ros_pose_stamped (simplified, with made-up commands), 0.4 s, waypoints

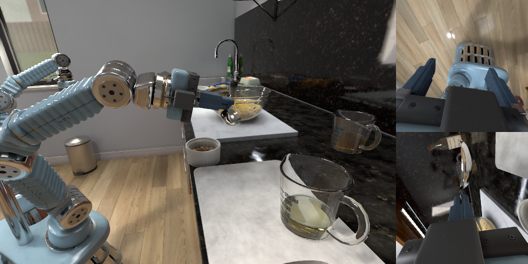R 157 -757 1073, 57 -78 -25, -12 22 -97, 2. L 425 202 942, 0 0 -100, 0 -100 0, 94. Camera -252 -894 1179, 83 42 -37, 44 -90 -4
right_pose: {position: {x: 0.1575, y: -0.7574, z: 1.0728}, orientation: {x: -0.231, y: 0.756, z: -0.580, w: 0.198}}
right_gripper: {position: 0.0017}
left_pose: {position: {x: 0.4245, y: 0.2021, z: 0.9419}, orientation: {x: -1.000, y: 0.000, z: 0.001, w: 0.000}}
left_gripper: {position: 0.0940}

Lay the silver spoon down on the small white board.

right_pose: {position: {x: 0.0611, y: -0.7943, z: 0.9934}, orientation: {x: -0.235, y: 0.815, z: -0.511, w: 0.141}}
right_gripper: {position: 0.0041}
left_pose: {position: {x: 0.4244, y: 0.2021, z: 0.9421}, orientation: {x: -1.000, y: 0.000, z: 0.000, w: 0.000}}
